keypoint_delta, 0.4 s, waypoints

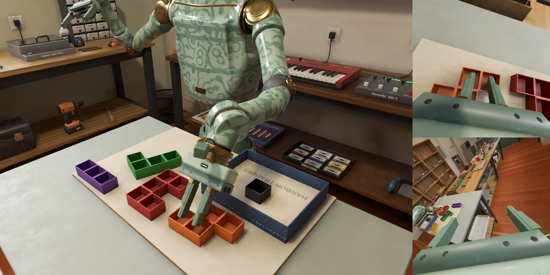R -525 140 1243, -20 42 -89, -92 23 32, 110. L -43 428 449, -40 77 -49, -77 1 63, 28. Camera 1275, -1 48 88, 100 3 0

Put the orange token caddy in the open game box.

R500500500 L499509498500499500500499500
